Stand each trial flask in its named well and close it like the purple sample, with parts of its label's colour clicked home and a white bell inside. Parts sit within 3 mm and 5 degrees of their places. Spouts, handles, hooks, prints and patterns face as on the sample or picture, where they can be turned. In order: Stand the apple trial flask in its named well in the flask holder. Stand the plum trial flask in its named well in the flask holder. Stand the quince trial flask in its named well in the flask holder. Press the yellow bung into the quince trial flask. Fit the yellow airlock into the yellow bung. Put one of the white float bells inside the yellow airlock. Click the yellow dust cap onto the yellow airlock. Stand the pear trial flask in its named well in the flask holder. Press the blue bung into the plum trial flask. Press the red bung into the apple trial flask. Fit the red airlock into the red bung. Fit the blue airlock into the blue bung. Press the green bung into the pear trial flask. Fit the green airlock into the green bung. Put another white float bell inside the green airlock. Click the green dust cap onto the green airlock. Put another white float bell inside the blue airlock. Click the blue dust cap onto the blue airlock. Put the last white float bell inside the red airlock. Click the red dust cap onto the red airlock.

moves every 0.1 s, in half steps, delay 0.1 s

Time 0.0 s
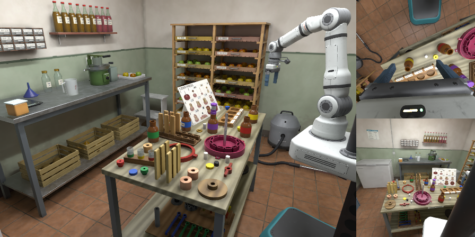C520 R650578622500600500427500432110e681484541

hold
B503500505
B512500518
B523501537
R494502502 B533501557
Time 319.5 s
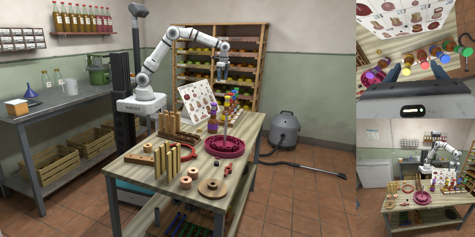C520 R580580671499600501567500574080e491500684

hold
R500500500
done
